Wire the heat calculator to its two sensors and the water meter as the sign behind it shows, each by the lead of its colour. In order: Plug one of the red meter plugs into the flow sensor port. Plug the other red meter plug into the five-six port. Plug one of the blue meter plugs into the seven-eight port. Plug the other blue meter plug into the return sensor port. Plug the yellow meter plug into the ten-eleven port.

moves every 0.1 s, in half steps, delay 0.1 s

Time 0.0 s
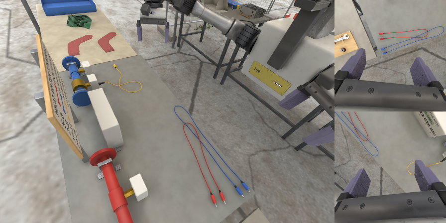C550 R490577403503595469400503501094e526562484 L577568298460591497500503600094e661562267

hold
B503500506
B509500520
B518500538
B525499552
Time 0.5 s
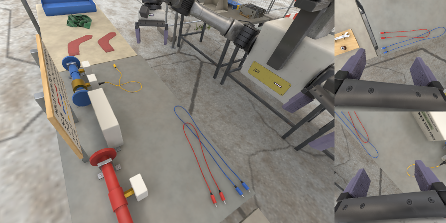C550 R488577396504595469400503497094e523562481 L580568294460592495496503600094e664562267

B528498559
B526498557
B521497547
B514497530
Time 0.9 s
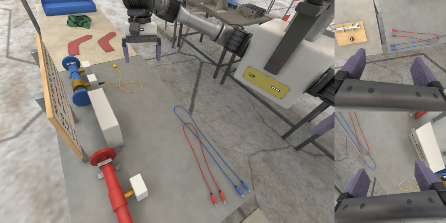C550 R483577363509595470402503480094e504562453 L590568278461591488479503598094e678562266

B506499512
hold
hold
hold
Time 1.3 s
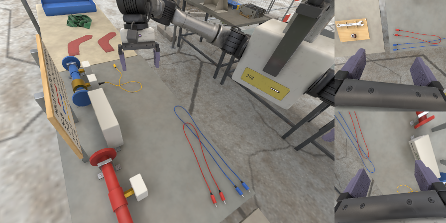C550 R483577356510595471403503477094e498562443 L593568275462591487475503597094e682562266

hold
hold
hold
hold
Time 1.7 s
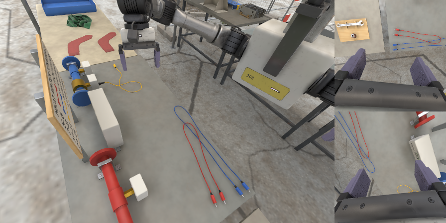C550 R483577356510595471403503477094e498562444 L593568275462591487475503597094e682562266

R500508500e500508500 L500508500e500508500
R500520500e500520500 L500520500e500520500
R500532500e500532500 L500532500e500532500
R500540500e500540500 L500540500e500540500
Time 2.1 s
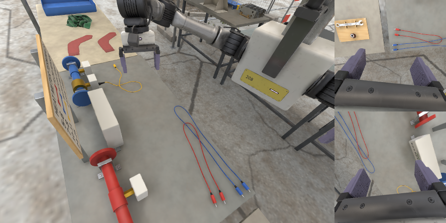C550 R483580356510595471403503477094e498564444 L593571275462591487475503597094e682564266

R500550500e499546502 L500550500e501546498
R500550500e499544502 L500550500e503546500
R500546500e499544502 L500546500e503544500
R500538500e500540500 L500540500e500540500
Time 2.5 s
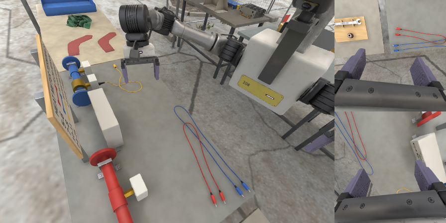C550 R483591356510595471403503477094e498573444 L593581275462591487475503597094e683574266

R500538500e500538500 L500538500e500540500
R500540500e500540500 L500540500e500540500
R500542500e500542500 L500542500e500540500
R500540500e500540500 L500540500e500540500
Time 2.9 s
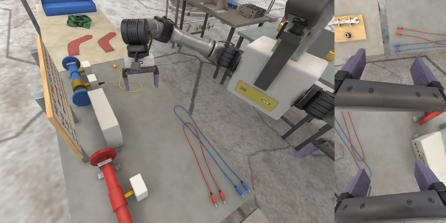C550 R483600356510595471403503477094e498582444 L593591275462591487475503597094e683583266

R500538500e500540500 L501538498e500540500
R500538500e500538500 L501538498e500540500
R500538500e500538500 L500538500e500538500
R500536500e500538500 L500538500e500538500
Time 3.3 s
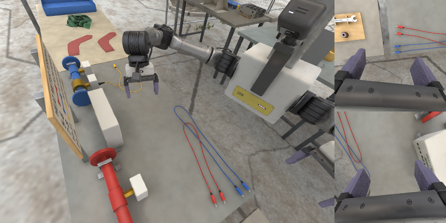C550 R483609356510595471403503477094e498591444 L593599275462591487475503597094e683591266

R500536500e500538500 L500536500e500536500
R500536500e500536500 L500534500e500536500
R500528500e501532498 L500528500e497532500
R500516500e503524497 L500518500e496524502
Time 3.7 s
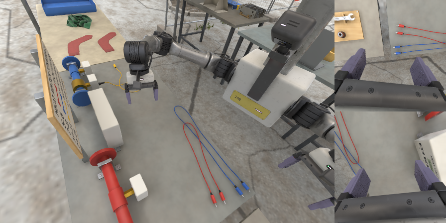C550 R483616356510595471403503477094e498599444 L593607275462591487475503597094e683599266

hold
hold
hold
hold
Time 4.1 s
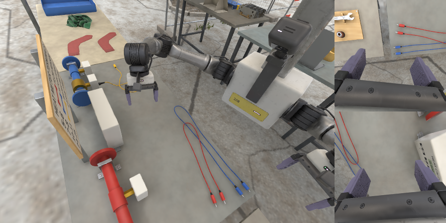C550 R483617356510595470403503477094e498602444 L593608275462591487475503597094e682602266

hold
R508506494498500499460
R518512484496500499460
R537522468491500498460 L500500500
R551532454488500498500
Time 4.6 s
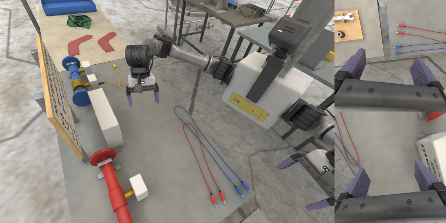C550 R485619354511595469403503477094e498603443 L593608275462591487475503597094e682603266

R568544440484500497500
R580550429480500496460
R586552426478500495460e495522475
R588552425478500495462e497518466
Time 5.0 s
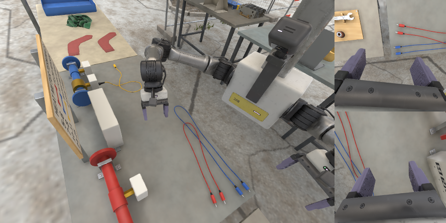C550 R499627342512590459403502477067e497607440 L593608275462591487475503597094e682603266

R587552424477500496500e498520459
R587552424477500496500
R587552424478498495500
R587552424480498496500
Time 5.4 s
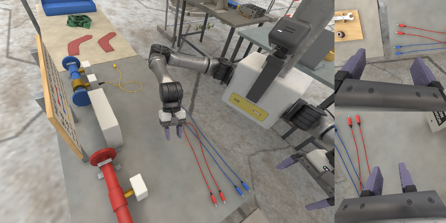C550 R518639325515582444403501476031e496611431 L593608275462591487475503597094e682603266

R587552424480500496500
R587552424478500495500
R586552426477500496500e516532428
R583550429477500496500
